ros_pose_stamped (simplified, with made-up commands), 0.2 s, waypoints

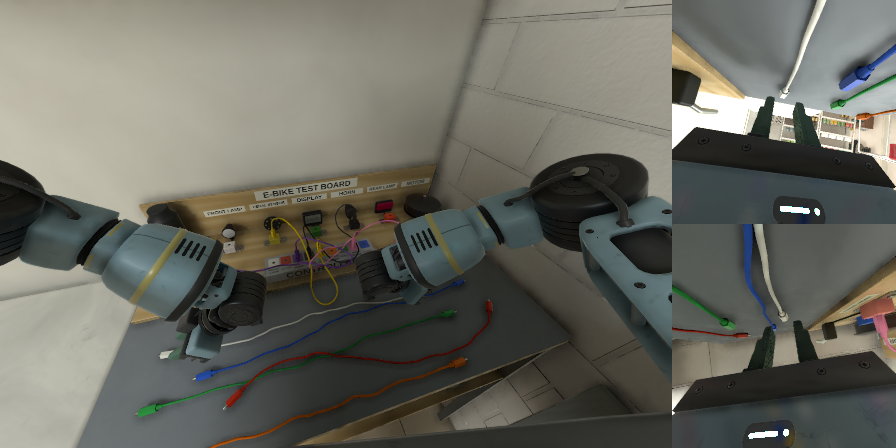R 465 -251 41, 31 -72 -62, 92 39 1, 27. L 349 298 40, -7 77 -63, -100 -9 -1, 27. Base. Head -4 40. Camera 135 -6 523, 76 -5 -64, -7 -100 0
right_pose: {position: {x: 0.4651, y: -0.2509, z: 0.0411}, orientation: {x: 0.500, y: 0.748, z: -0.239, w: 0.365}}
right_gripper: {position: 0.0272}
left_pose: {position: {x: 0.3485, y: 0.2982, z: 0.0402}, orientation: {x: -0.670, y: 0.607, z: 0.314, w: 0.290}}
left_gripper: {position: 0.0272}
base: {forward: 0.0000, left: 0.0000, turn_left: 0.000}
head: {pan: -0.069, tilt: 0.697}

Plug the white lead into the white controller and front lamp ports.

right_pose: {position: {x: 0.4664, y: -0.2540, z: 0.0407}, orientation: {x: 0.502, y: 0.747, z: -0.240, w: 0.364}}
left_pose: {position: {x: 0.3487, y: 0.3006, z: 0.0399}, orientation: {x: -0.671, y: 0.607, z: 0.313, w: 0.290}}
base: {forward: -0.0001, left: 0.0000, turn_left: 0.000}
head: {pan: -0.071, tilt: 0.695}
